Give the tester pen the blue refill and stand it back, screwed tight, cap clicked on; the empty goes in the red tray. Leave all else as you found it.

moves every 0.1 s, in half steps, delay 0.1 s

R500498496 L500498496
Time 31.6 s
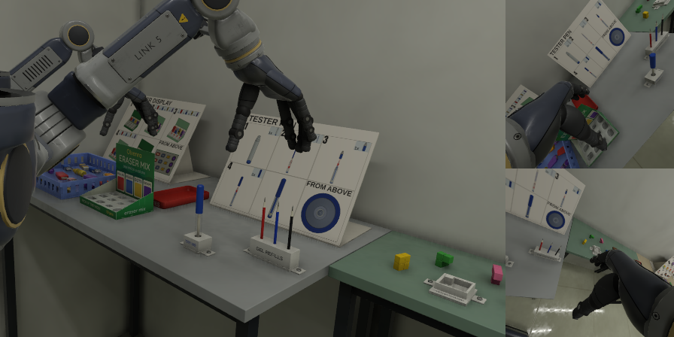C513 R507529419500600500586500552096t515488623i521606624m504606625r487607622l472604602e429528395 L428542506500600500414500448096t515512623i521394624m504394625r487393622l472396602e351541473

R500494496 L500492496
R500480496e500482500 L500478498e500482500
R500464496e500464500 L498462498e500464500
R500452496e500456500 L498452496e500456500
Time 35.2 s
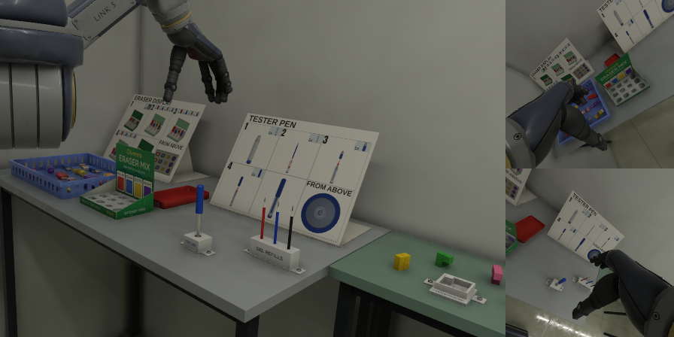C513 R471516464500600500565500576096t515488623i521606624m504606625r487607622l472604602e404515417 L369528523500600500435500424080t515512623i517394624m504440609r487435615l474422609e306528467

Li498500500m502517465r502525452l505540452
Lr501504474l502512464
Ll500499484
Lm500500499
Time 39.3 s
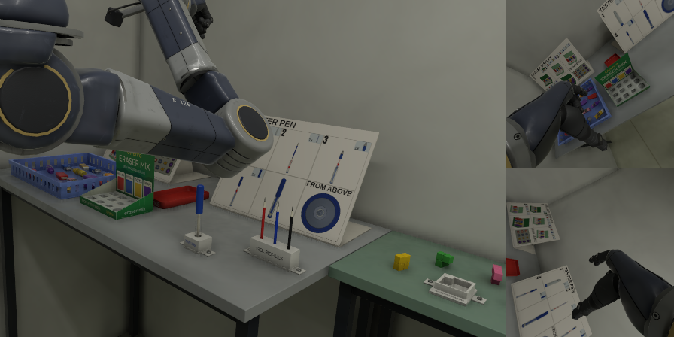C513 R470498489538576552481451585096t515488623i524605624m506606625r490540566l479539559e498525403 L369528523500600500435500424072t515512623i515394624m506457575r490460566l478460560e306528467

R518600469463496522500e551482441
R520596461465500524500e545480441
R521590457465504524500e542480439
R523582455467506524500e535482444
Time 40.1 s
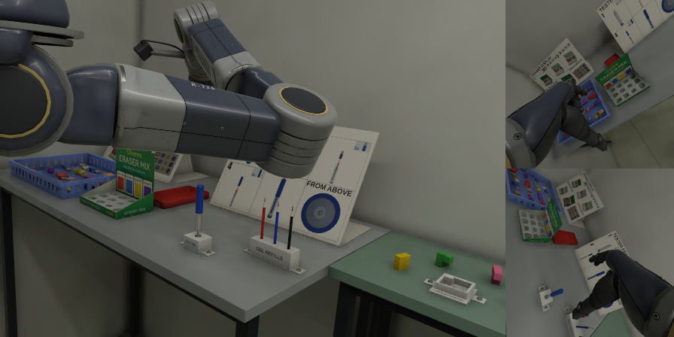C513 R477535470508599510496491599096t515488623i524605624m506606625r490540566l479539559e513518379 L369528523500600500435500424072t515512623i515394624m506457575r490460566l478460560e306528467

R510534467485508513500e510492473
R509524475489506509500e507490482
R505512484492504506500e503494490
R504506492e500500498
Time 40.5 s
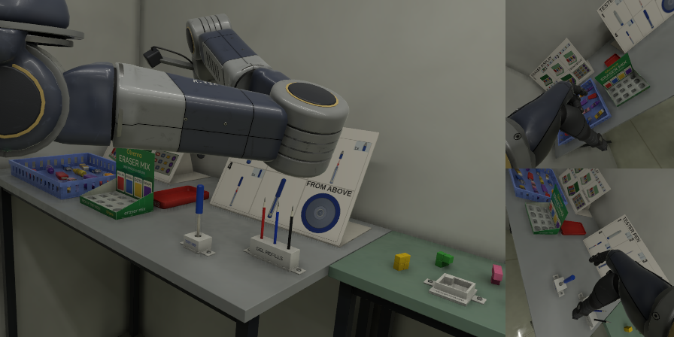C513 R479541465501600500501500600096t515488623i524605624m506606625r490540566l479539559e515517374 L369528523500600500435500424072t515512623i515394624m506457575r490460566l478460560e306528467

R500502496
hold
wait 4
R500498494
hold
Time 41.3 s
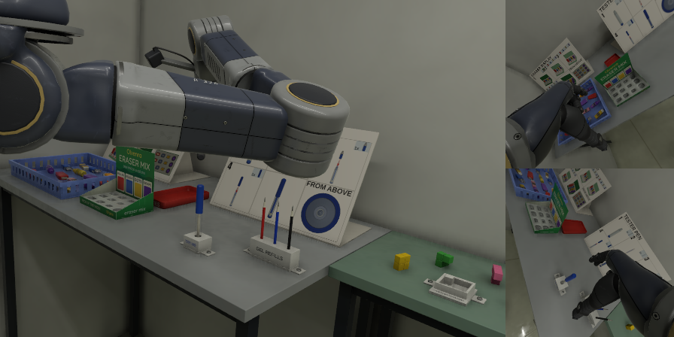C513 R478541465500600500501500600096t515488623i524605624m506606625r490540566l479539559e515517374 L369528523500600500435500424072t515512623i515394624m506457575r490460566l478460560e306528467

hold
hold
R500502500t500508501i500489501m500492500 L519508487496500494500t500492502i500508502
R498506502t500512501i500485501m500488500 L541518476491498489500t500488502i500511502
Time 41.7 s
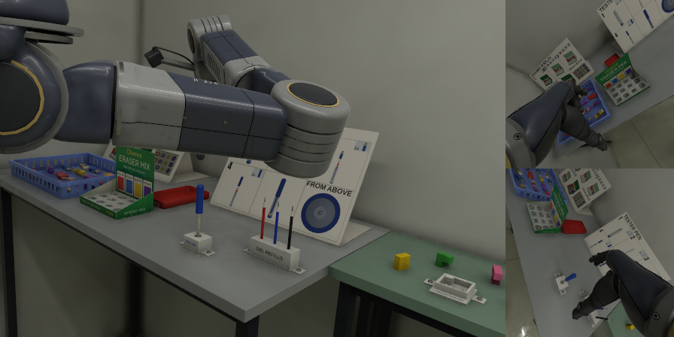C513 R478541465500600500501500600096t515490624i524602625m506604625r490540566l479539559e515517374 L371529522502600498435500424069t515511624i515397624m506457575r490460566l478460560e307529467

R498508504t500512501i500487500m500488500 L562526466487498483500t500488501i500512501
R498506506t500512500i500489500m500488500 L576532461485498479500t500490500i500511500
R498506504t500513500i500488500m500488500 L580534457483498477500t500491499i500510499e522544507
R498508504t500512500i500488500m500488500 L579536455482498475500t500490500i500511500e524544503
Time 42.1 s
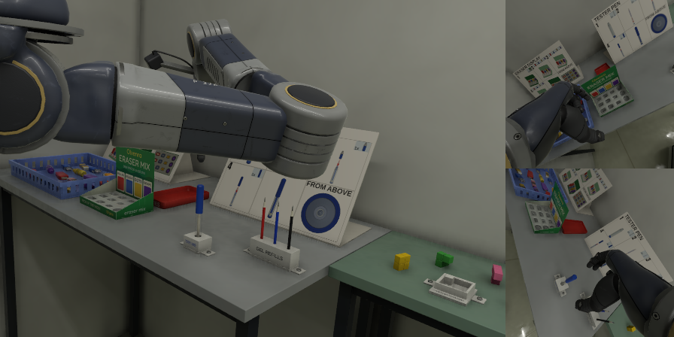C513 R478543467500600500501500600064t515507624i524584626m506587625r490540566l479539559e515518376 L387536514516598487436501423045t515495625i515413625m506457575r490460566l478460560e311537469

R498508504t500512500i500488500m500488500 L581534455482498475500t500489500i500512500e528550502
R498506504t500511500i500495500m500488500 L582536457483498477500t500489500i500512500e532552500
R498508504t500509500i500495500m500495500 L582536457483496477500t500490500i500505500e534554496
R498508504t500502500m500495500 L582536457482496475500t500502500e535556490
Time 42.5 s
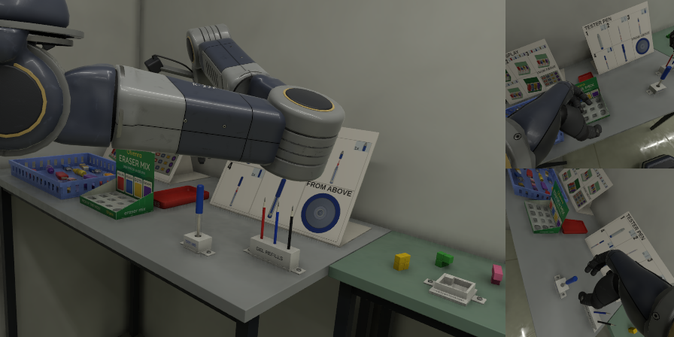C513 R478545468500600500502500600040t515519624i524574625m506574625r490540566l479539559e514519377 L403543505531592476437501422027t515484625i515426625m506457575r490460566l478460560e316545469

R498508504i500499500m500499500 L580536457482498475500t501492499i501512498m500500498r500499498l501500499
R498506504t500507499i499496499m500494499r500500499 L579536455483498477500t500498500i500502500m500500499r500499500l501500500
R498506502t500502500i500499500m500499500r500501500 L581538455485498477500t500489498i500509498r500500499l500500499
R498506502t500508499i500496500m500496499r500500499l500500499 L582538457485496477500t499500500i499495501m500500501r500500501l500501500e542558469
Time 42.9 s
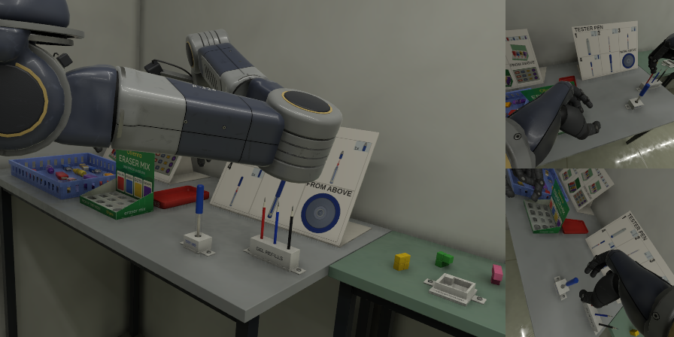C513 R477547470500600500501500600030t515524624i523570625m506570625r490540566l479539559e514520378 L423552495549579464439502421018t516478624i516432625m506457573r490460566l479460559e327561464

R498506504t500498500i500501500m500502500r500500501l500500501 L580540457482496475500e544556463
R498506504500498502500l500500501 L580542459482498475500e545558455
R496506502 L578548463480498475500e549558447
R496504502 L578552467480496473500e550554439
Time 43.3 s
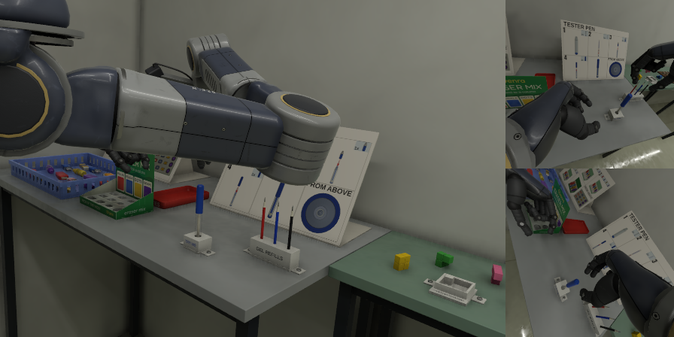C513 R477548471499600500501500600033t515523624i523570625m506571625r490540567l479539560e513521379 L442561486563563455441501419021t515478624i515428626m506457574r490460566l479461559e337574455

R498506504r500500499 L576556471480496473500e550548433
R498506504 L575560477480496473500e548538435
R496506502 L571564482480496471500e543530443
R498506502 L567564484480496473500
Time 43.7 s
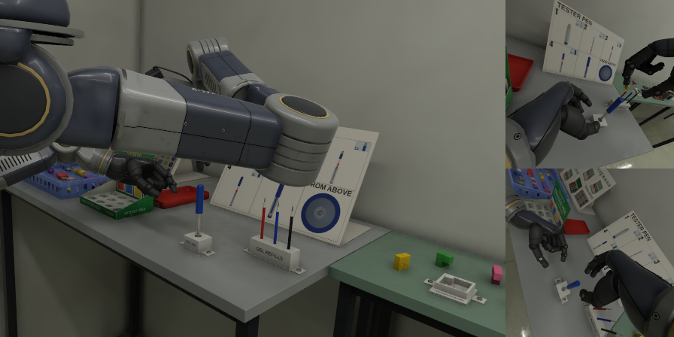C513 R476550472499600500500500600033t515523624i523571625m506572625r490540566l479539560e513521380 L459573480575541448443501418021t515478624i515428626m506457574r490460566l479461559e347582441

R498506504 L553554489485496479500
R498504504 L538540492489498485500
R498502502 L518520497493498490500
hold
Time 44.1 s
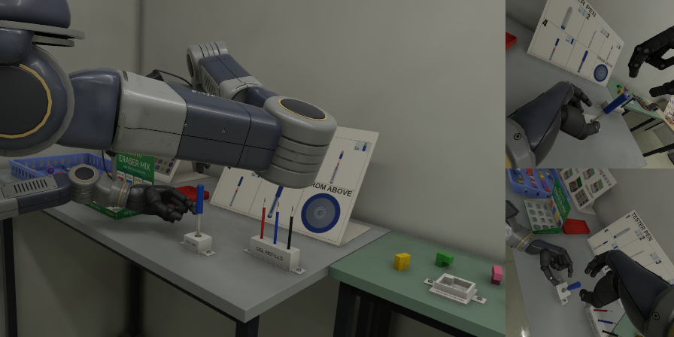C513 R476551473499600500501500600033t515523624i523571625m506572625r490540566l479539560e513522380 L468582478580526446444500417021t515478624i515428626m506457574r490460566l479461559e351584438

hold
L498498498
R498498498
hold
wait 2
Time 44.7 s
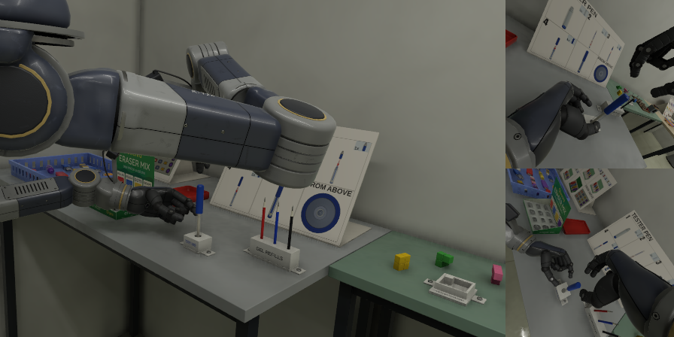C513 R476551473499600500501500600033t515523624i523571625m506572625r490540566l479539560e512522381 L468582479580526446445500417021t515478624i515428626m506457574r490460566l479461559e351584437

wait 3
R498500498 L498498496
hold
hold
R498498498
hold
L500500498t500496500i500504500
L513504489t501490498i501511498m500500499r500500499
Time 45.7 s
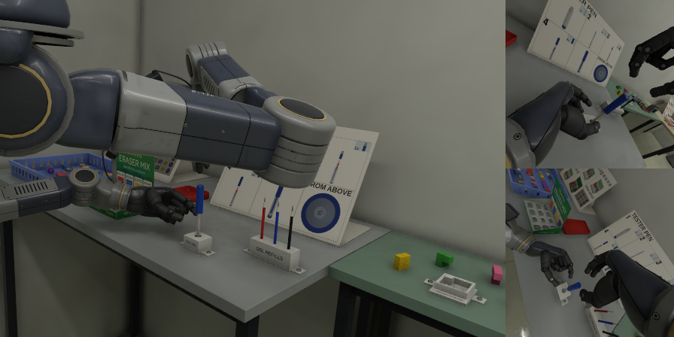C513 R476551473499600500501500600033t515523624i523571625m506572625r490540566l479539560e512522381 L468582478580526446445500417020t515478624i515428626m506457574r490460566l479461559e351584437

L529508478t500497500i500503500m500500501r500501500
L534510474502500500500t501489498i501511497m500500499r500500499l500499499
L533510476t499503501i499497501m500500501r500500501l500499500
L519506485l500500501
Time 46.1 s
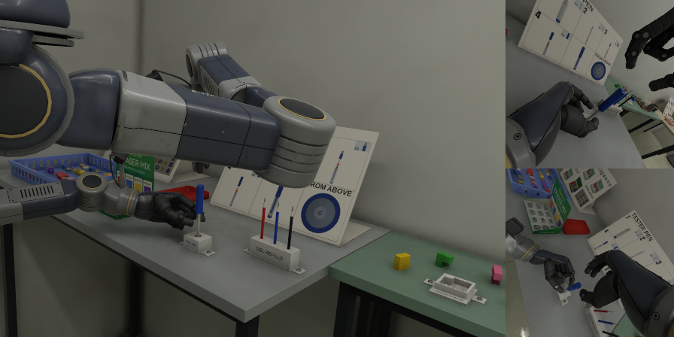C513 R476551473499600500501500600033t515523624i523571625m506572625r490540566l479539560e512522381 L475584474580526446444500417006t516469623i516438624m506457574r490460566l478461559e353584439

hold
hold
Lt500496500i500505500r500500499
Lt500494500i500506500
Li500507500
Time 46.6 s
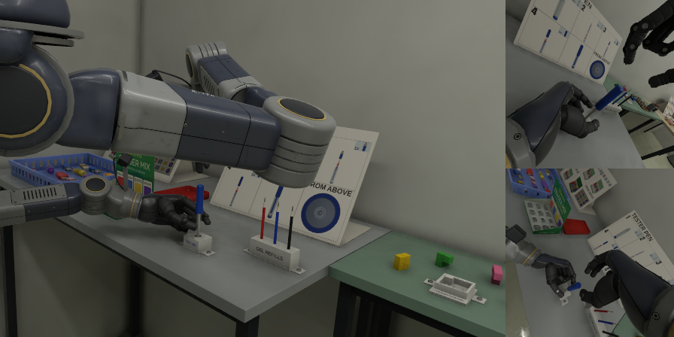C513 R476551473499600500501500600033t515523624i523571625m506572625r490540566l479539560e512522381 L476584473580526447445500417012t515472624i515434626m506457575r490460566l478461560e354584439

Lt500496500i500507500
Lt500496500i501507500
Lt500496500i501507500
Lt500496500i501507499
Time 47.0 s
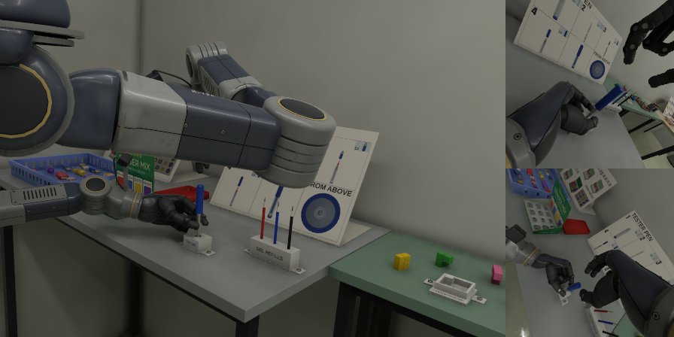C513 R476551473499600500501500600033t515523624i523571625m506572625r490540566l479539560e512522381 L476584473580526447445500417002t515467624i516443626m506457575r490460566l478461560e354584439

Lt501493498i502509497m500500499l501500499
Lt502478491i504522489m500500497r500499498l501499498
Lt505465482i507533480r500500497l501500497
Lt505463480i507534478m500500497r500500497l501500497
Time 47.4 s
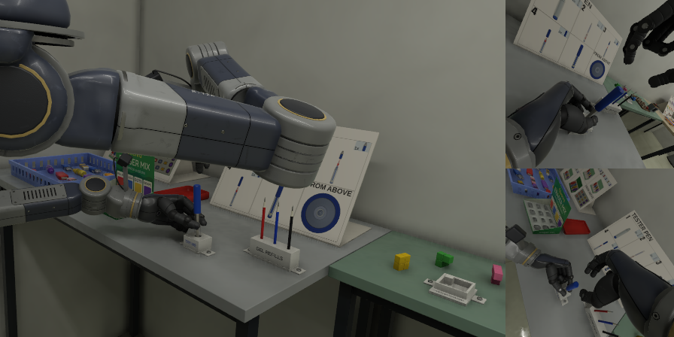C513 R476551473499600500501500600033t515523624i523571625m506572625r490540566l479539560e512522381 L476584473580526446444500417000t515464624i518448625m506457573r490459565l479461558e354584439

L490502507m500500497r500500497
L483504513t504469483i506530480m500500497r500500497l500500498
Lt504471484i506529481m500500497r500500497l500500498
L483502517i507531480m500500497r500500497l500500498
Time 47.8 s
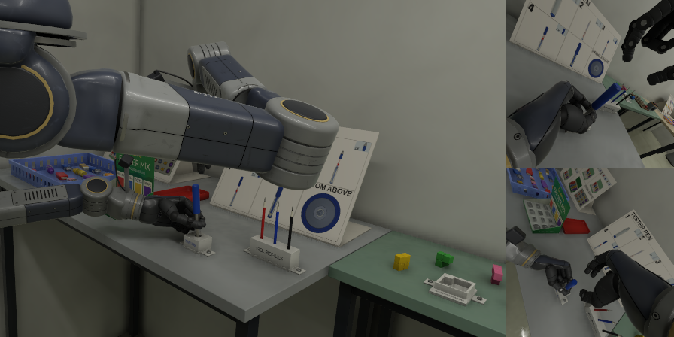C513 R477551473499600500501500600033t515523624i523571625m506572625r490540566l479539560e513522380 L477585472580526446444500417000t516459622i518451623m506456569r490460561l479461555e354584439

hold
Lm500500497r500499497l500499498
hold
hold
Lm500499498r499499499l500499499
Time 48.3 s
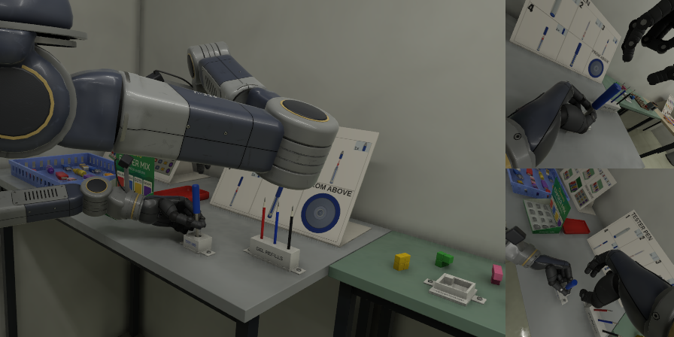C513 R477551473499600500501500600033t515523624i523571625m506572625r490540566l479539560e512522381 L477585472580526446443500418000t517459622i517450624m506456564r490459557l478459552e354584439

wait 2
R482516501502500492500t500501500 Lr500498499l500499499
R472534502503500484500t501508499i500497500m500497499r500500499l500500498e496500508
R474540502501502486500t500501500i500501500m500499500r499500500l500500499
R484538501502502492500t500508498i500496499m500496499r500500499l500500499
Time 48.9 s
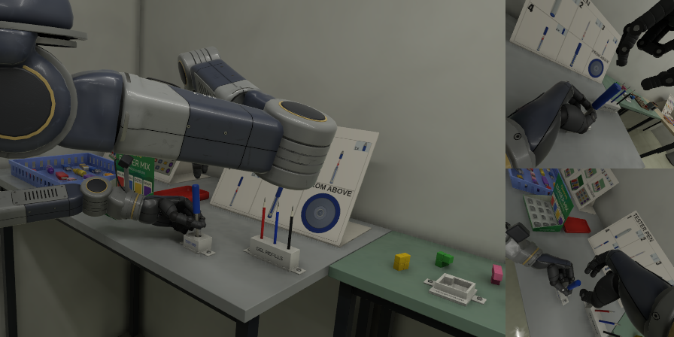C513 R474556473506600501501499600028t516526624i523569625m506570624r490540565l478539559e512522382 L477585472580526446443500418000t517459622i517450624m506455563r490457556l478458551e354584439

R492536500500500496500t499498501i500499501m500499501r500500501l500500501
R496534500t500504500i500498500m500499500r501500500l501500500
R498532502t501511498i499495499m500495499r500501498l501500498
R498528502t500498500i500501500m500500501r500500501l501500500
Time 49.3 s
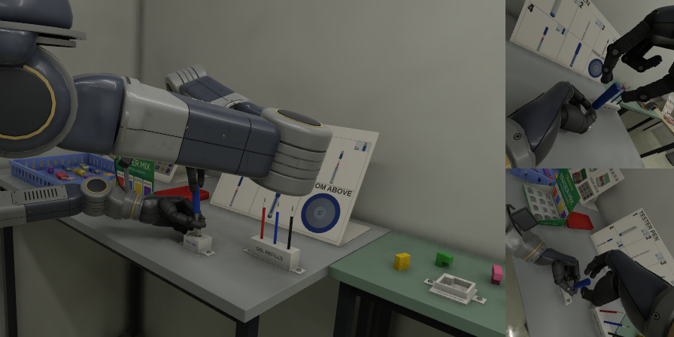C513 R473564473508600501501499600024t515529624i523567625m506568625r490540566l479539559e511526382 L477585472580526446443500418000t517459622i517450624m506455563r490457556l478458551e354584439

R496516502i500502501m500501501r500500501l500500501
Rt499491502i501503501
Rt500496501
R496498500t500503500i500495500m500495500
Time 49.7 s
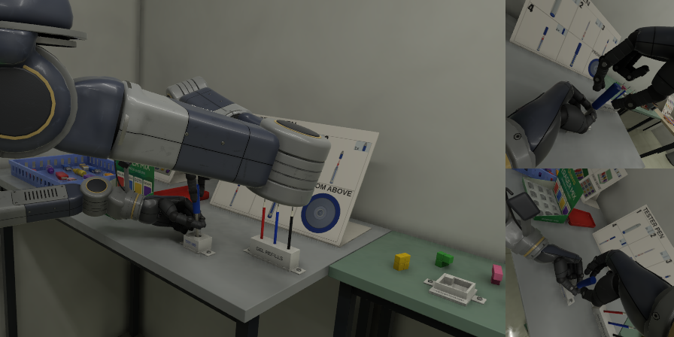C513 R474567473508600501501499600028t515525625i524568626m506568625r490540566l479539559e511528381 L477585472580526446443500418000t517459622i517450624m506455563r490457556l478458551e354584439

Rt500506500i500494500
Rt500506500i500494500m500495500
Rt500504500i500494500m500495500
Rt500505500i500494500m500495500
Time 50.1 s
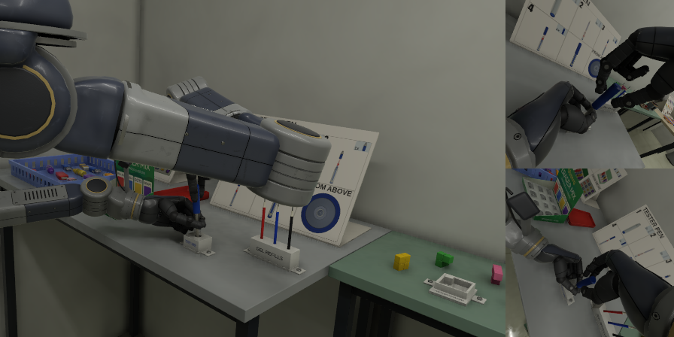C513 R474567473508600501501499600015t515531624i524561626m506562626r490540566l479539559e511528381 L477585472580526446443500418000t517459622i517450624m506455563r490457556l478458551e354584439

Ri500494500m500495500
Rt500505500i500494500m500494500
Rt500504499i499497499m500498499
R494500500t501512496i498494497m500495497r500500498l500500498
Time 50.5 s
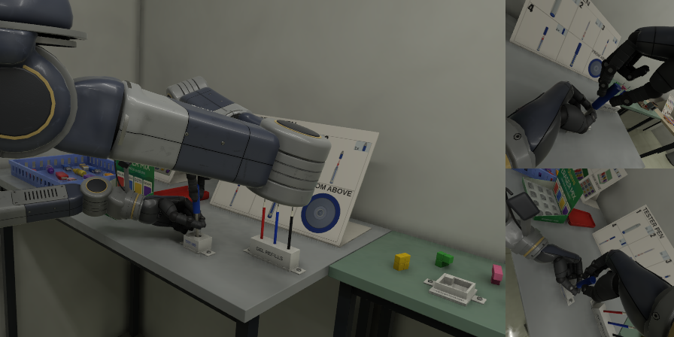C513 R474567473508600501501499600009t515533625i524557626m506558626r490540566l479539559e511528381 L477585472580526446443500418000t517459622i517450624m506455563r490457556l478458551e354584439

Rt502520493i498491496m500492495r500500497
Rt503521492i498490496m499490495l501500497
Rt503521492i498489496m499489495r500500497
Rr500500497l501501498
Rl500500498
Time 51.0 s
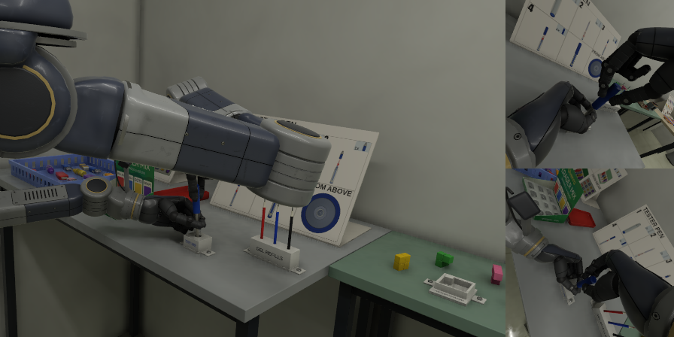C513 R474567473508600501501499600006t515536624i524556625m505557625r491540562l479539556e511528381 L477585472580526446443500418000t517459622i517450624m506455563r490457556l478458551e354584439

Rr499500497l500500498
hold
Rr500501497l500501498
R492498504
R490498505
R490498505r500501498l500501498
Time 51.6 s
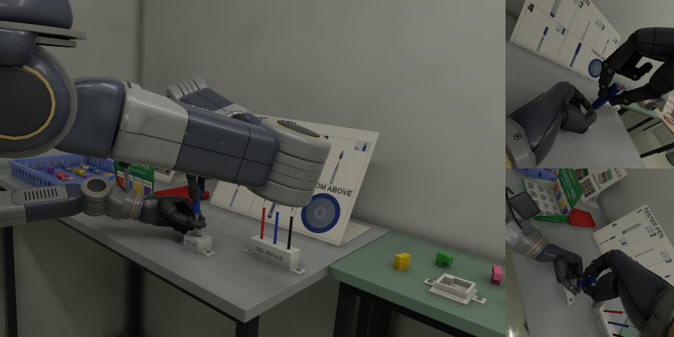C513 R474567473508600501501499600006t515535624i524555625m505557625r490541558l479541553e511528381 L477585472580526446443500418000t517459622i517450624m506455563r490457556l478458551e354584439

hold
R492498504
Rr499502499
R492496504
R492490502
R490484503e502486502
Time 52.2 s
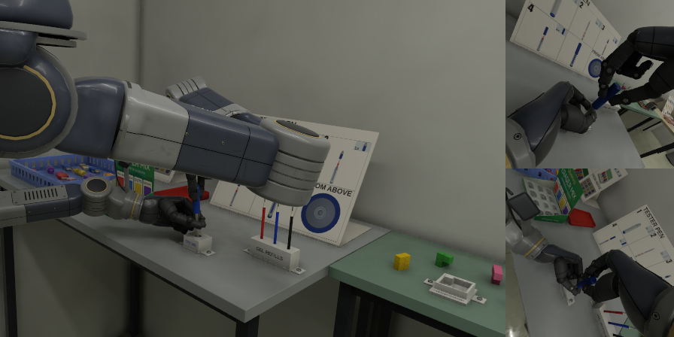C513 R474567473508600501501499600006t514535624i524555625m505557625r490543556l478542551e511528382 L477585472580526446443500418000t517459622i517450624m506455563r490457556l478458551e354584439

R490478505
R490480503
R492482502
R492482502
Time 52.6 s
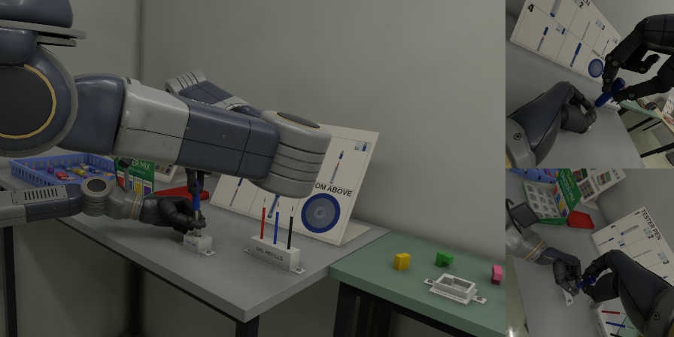C513 R473564473508600501501499600006t515535624i524555625m505557625r490543556l478542551e511525382 L477585472580526446443500417000t517459622i517450624m506455563r490457556l478458551e354584439

hold
hold
R494498500
hold
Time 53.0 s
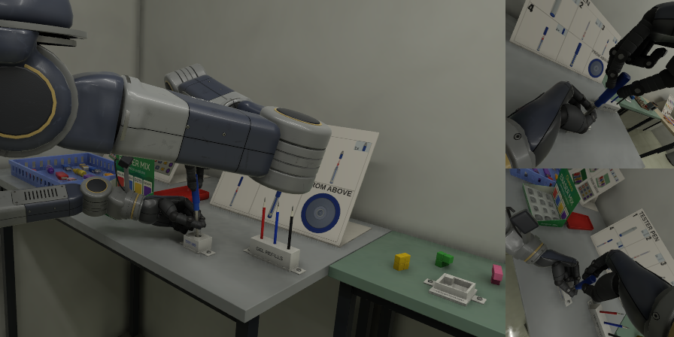C513 R473562473508600501501499600005t515535624i524555625m505557625r490543556l478542551e511524383 L477585472580526446443500418000t517459622i517450624m506455563r490457556l478458551e354584439

hold
hold
hold
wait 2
R492474502t501519493m500491496
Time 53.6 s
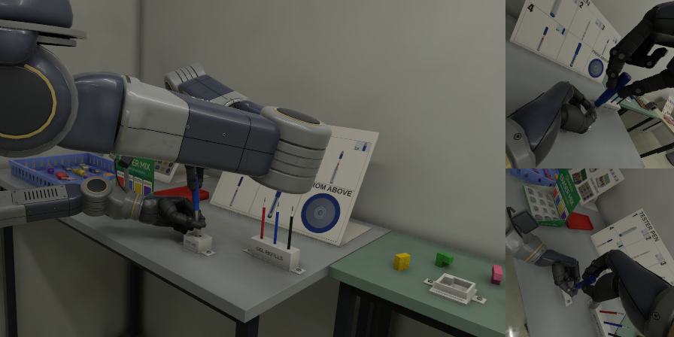C513 R473562473508600501501499600005t515535624i524555625m505557625r490543556l478542551e511524383 L477585472580526446443500418000t517459622i517450624m506455563r490457556l478458551e354584439

R490452503t501518494i498492497m500492496
R490446501t501517494
R496456496t501516494
R513476481502506502500t501515495i498492497m500492497e513488475
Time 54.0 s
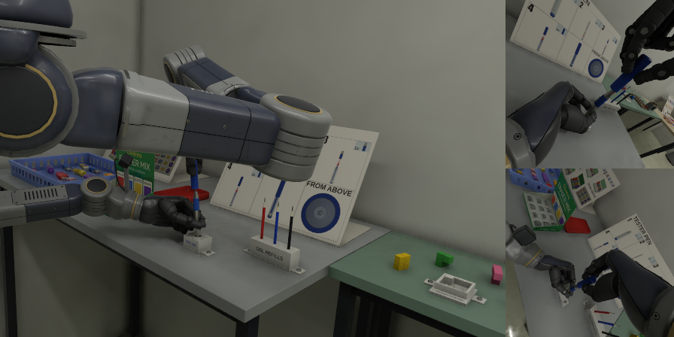C513 R472552473508600501501499600006t515535624i524555625m506557625r490543556l478542551e511520384 L477585472580526445443500418000t517459622i517450624m506455563r490457556l478458551e354584439

R534498460502512504500m500493497
R551510441502518506500i498493497
R562514430502520508500
R566514426502522508500t501514495e516532399
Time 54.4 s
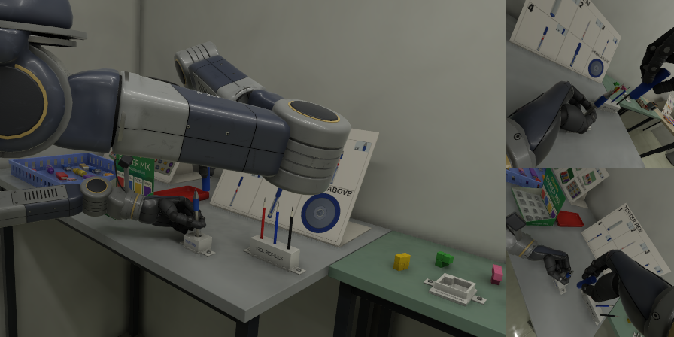C513 R483553461504600503513496599006t515535624i524556625m506558626r490543556l478542551e516524369 L477585472580526446443500418000t517459622i517450624m506455563r490457556l478458551e354584439

R566516426502522508500e510526393
R564524428504524508500e498534396
R560534432504524508500e486542405
R551554443502518506500e479546413
